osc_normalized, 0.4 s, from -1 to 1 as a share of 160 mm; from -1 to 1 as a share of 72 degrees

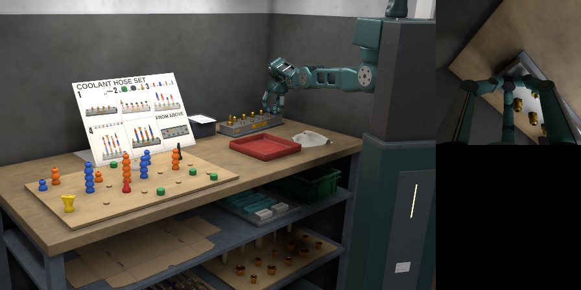R 765 96 61, 18 7 -98, -76 64 -10, 21, tips 0 -18 152, 16 9 151, -16 9 151. Base. Camera -1182 781 548, 93 -20 -31, -21 -98 2

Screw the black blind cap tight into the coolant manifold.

[0.006, 0.002, 0.001, 0.000, 0.000, 0.023, 0.89, 0.000, -0.171, 0.103, 0.188, 0.113, 0.144, -0.200, 0.115, 0.145, 0.000, 0.000, 0.000]
